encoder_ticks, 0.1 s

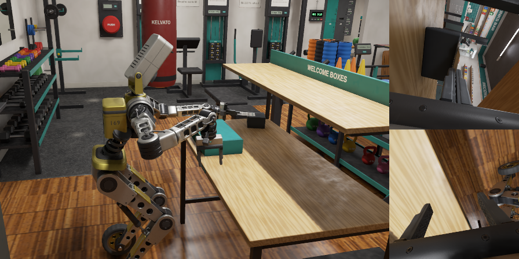R joints 124 96 -111 124 92 -98 -51, 318 -402 93, 9 0 -100, -98 18 -9, 80. L joints 46 39 -33 59 118 -18 -159, 719 333 79, 94 -33 -7, 7 -3 100, 0. Torso joints 256. Base. Camera -114 -1794 750, 24 91 -33, 97 -24 2
3454,3140,789,3458,3091,934,1467,80,2574,2487,1676,2718,3388,1838,236,0,256,0,0,2048

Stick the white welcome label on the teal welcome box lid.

3454,3141,789,3458,3091,934,1467,80,2558,2510,1672,2753,3385,1847,259,0,256,0,0,2048
